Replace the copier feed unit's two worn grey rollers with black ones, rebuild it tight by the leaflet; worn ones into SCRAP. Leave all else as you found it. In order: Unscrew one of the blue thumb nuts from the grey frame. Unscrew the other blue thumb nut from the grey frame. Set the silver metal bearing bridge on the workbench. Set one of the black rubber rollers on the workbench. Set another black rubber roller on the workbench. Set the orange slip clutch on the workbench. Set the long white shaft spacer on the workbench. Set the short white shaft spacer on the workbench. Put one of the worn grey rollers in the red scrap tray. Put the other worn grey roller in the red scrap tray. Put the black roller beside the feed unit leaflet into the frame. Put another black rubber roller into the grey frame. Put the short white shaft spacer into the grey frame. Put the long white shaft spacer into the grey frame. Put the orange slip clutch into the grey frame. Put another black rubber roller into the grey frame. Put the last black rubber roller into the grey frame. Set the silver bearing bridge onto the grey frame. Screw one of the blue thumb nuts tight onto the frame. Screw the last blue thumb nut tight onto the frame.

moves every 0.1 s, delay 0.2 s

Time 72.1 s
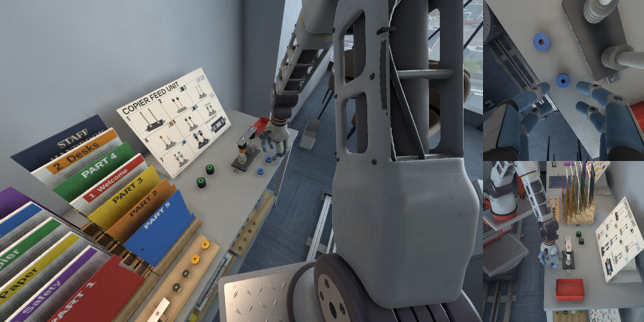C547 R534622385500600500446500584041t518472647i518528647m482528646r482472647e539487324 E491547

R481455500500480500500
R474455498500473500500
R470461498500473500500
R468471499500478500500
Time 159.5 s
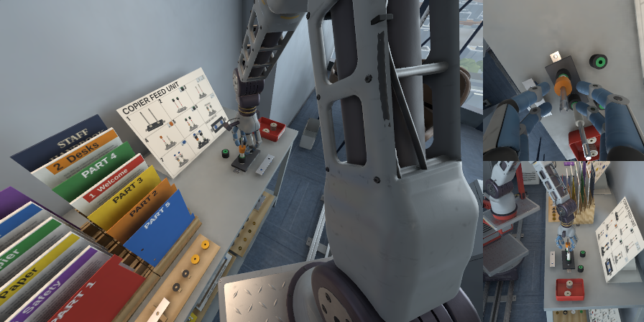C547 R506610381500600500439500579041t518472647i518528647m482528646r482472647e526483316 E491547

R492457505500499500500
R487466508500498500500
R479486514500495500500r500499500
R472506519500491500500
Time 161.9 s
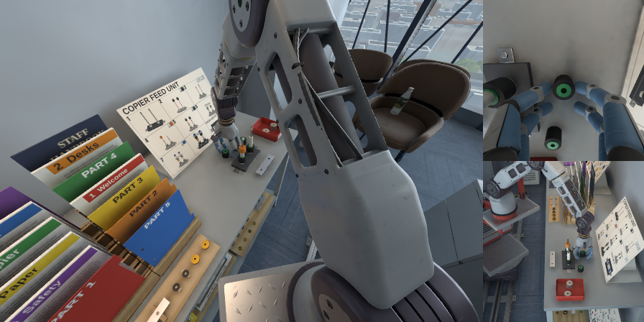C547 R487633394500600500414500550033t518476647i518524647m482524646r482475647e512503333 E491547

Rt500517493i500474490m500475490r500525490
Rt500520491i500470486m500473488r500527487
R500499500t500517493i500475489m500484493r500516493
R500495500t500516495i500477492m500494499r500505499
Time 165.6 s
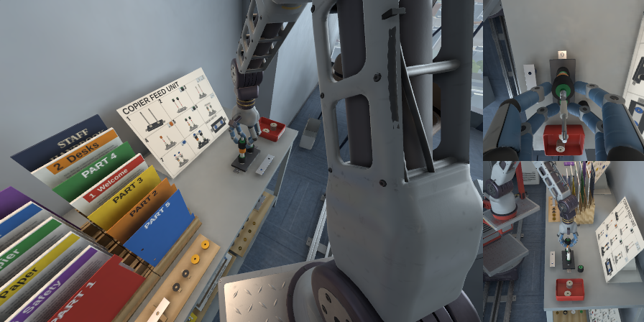C547 R505609382500600500414500550036t518474646i518525646m482516644r482484644e526482315 E491547

Rm500509502r500491502
R500498500m500505501r500495501
R500488500
R501479501500499500500
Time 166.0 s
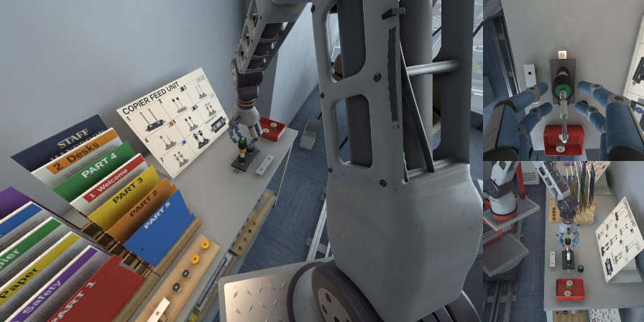C547 R505609382500600500414500550046t518469646i518530647m482529646r482471646e526482315 E491547

R509479506500496500500m500501500r500499500
R518488514500493499500
R522503528500489499500
R518518540500487500500
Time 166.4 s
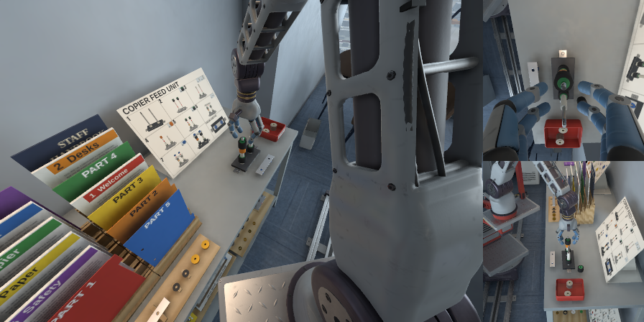C547 R507601384500600500412500547046t518469646i518531647m482530646r482470646e529480313 E491547

R510528547500486500500
R499530547500486500500
R487532545500486500500
R480532539501487500500
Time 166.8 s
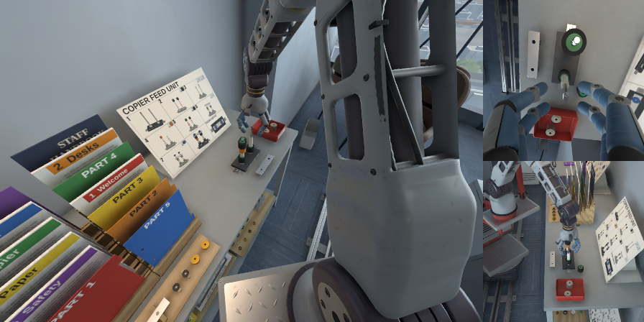C547 R513609401500600500404500529046t518469646i518531647m482531646r482469646e529492329 E491547

R479529527501489500500
R482524514501491500500
R490514505
R496505501
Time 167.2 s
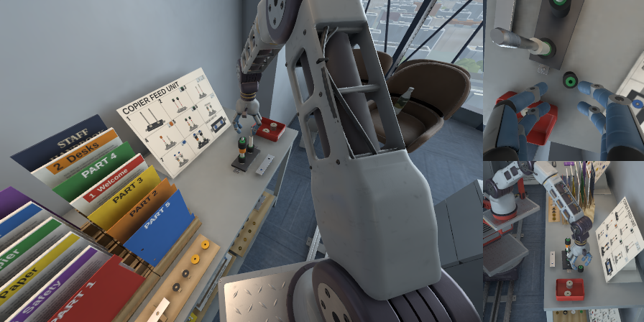C547 R505623415500600499401500510046t518469646i518531647m482531646r482469646e524507340 E491547

hold
hold
R500512500
R500523500t500501500i500498500m500499500r500501500
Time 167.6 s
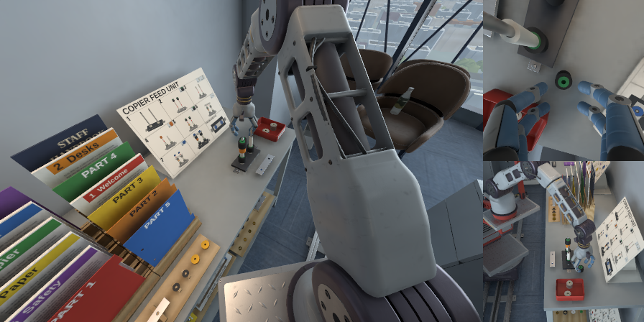C547 R504624416500600500400500509046t518469646i518531647m482531646r482469646e523507340 E491547

R500524500t500505500i500495500m500495500r500505500
R500515500t500508500m500492500r500508500
R500508500t500510500i500495500m500495500r500505500
Rt500504500i500495500m500495500r500504500
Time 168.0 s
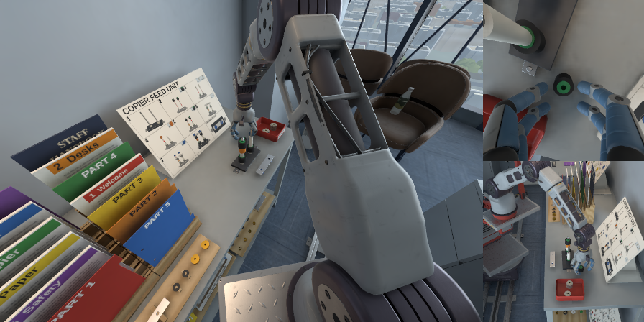C547 R504632416500600500400500509041t518471646i518528647m482528646r482472646e523512343 E491547

Rt500504500i500495500m500496500r500504500
Rt500505499i500491498m500491498r500509498
Rt500516494i500477491m500478491r500523491
Rt500524489i500465483m500468484r500533484
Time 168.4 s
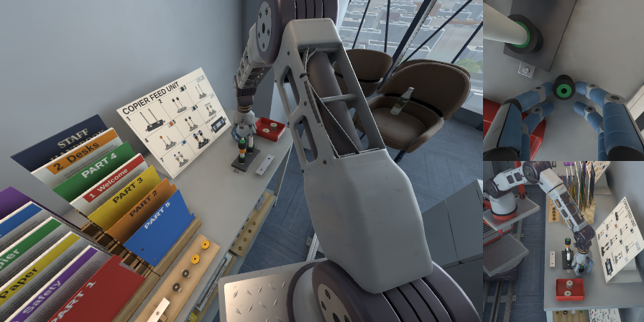C547 R504633416500600500400500509030t518478647i518524647m482522646r482477646e523512343 E491547

R500499500t500519492i500473488m500480491r500520491
R500495500t500514495i500480493m500497500r500503500
R500489500t500509497i500485495m500502502r500497502
R501476498t500507498i500489497m500505503r500494503
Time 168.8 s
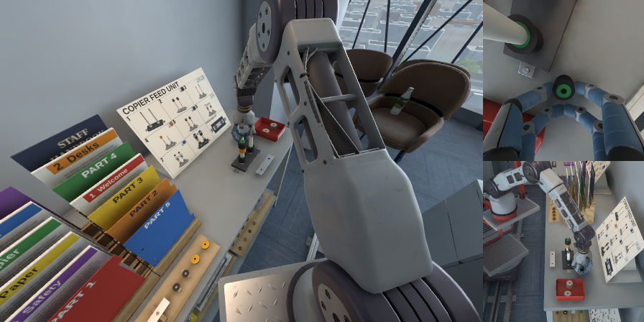C547 R504633416500600500400500509026t518480646i518522646m482506640r482494640e523512343 E491547

R502464495t500505499i500492498m500508503r500492503
R504456491t500503499i500495499m500509503r500491503
R505455488t500502499i500497499m500508502r500492502
R507453486i500498499m500506502r500493502
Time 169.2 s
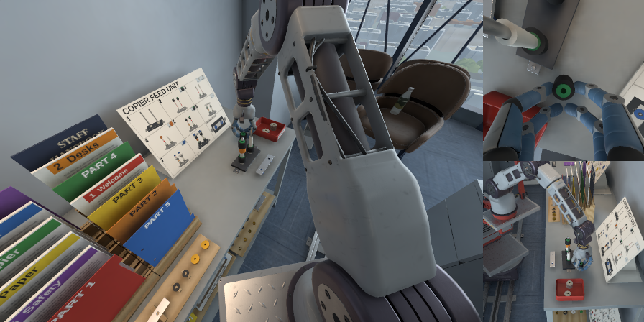C547 R505619414500600500400500509028t518478647i518522646m482513644r482487644e524503337 E491547

R508455483t500505498i500495498m500501500r500499500
R510456480t500508497i500489496m500494498r500506498
R510460479t500512496i500482494m500487495r500513495
R511470479t500515495i500478492m500485494r500515494
